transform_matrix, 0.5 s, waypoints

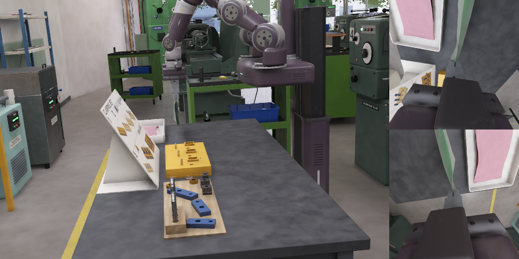R 432 -198 195, -1 0 -100, 100 4 -1, 2. L 425 3 195, 0 0 -100, -100 -3 0, 2. Base. Camera 400 1869 506, -2 -97 -24, -100 4 -6
right matrix: -0.037 0.999 -0.007 0.432 0.999 0.038 0.005 -0.198 0.005 -0.007 -1.000 0.195; gripper: 0.002
left matrix: 0.033 -0.999 0.002 0.425 -0.999 -0.033 0.005 0.003 -0.005 -0.002 -1.000 0.195; gripper: 0.002
base: 0.000 0.000 0.000

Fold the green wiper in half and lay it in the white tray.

right matrix: -0.037 0.992 0.122 0.499 0.999 0.036 0.004 -0.207 0.000 0.122 -0.993 0.194; gripper: 0.001
left matrix: 0.033 -0.991 0.127 0.494 -0.999 -0.033 0.006 -0.007 -0.002 -0.127 -0.992 0.194; gripper: 0.000
